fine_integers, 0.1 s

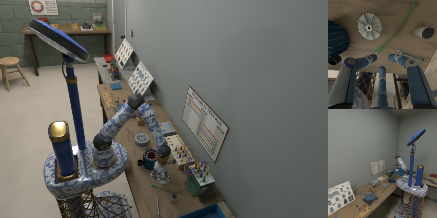R 370 -215 129, -1 4 -100, -47 -88 -3, 30, tips 0 -23 146, 20 12 147, -20 12 147. Base. Camera -59 -966 1302, 37 71 -59, 92 -39 11
36976,-21544,12882,-30114,7512,275,3005,0,-2287,14638,1990,1167,14656,-2003,1158,14687,0,0,0

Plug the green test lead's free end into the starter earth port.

35538,-20759,9594,-29967,9368,64,2998,0,-2361,14658,1983,1170,14660,-2010,1118,14710,1,-10,0
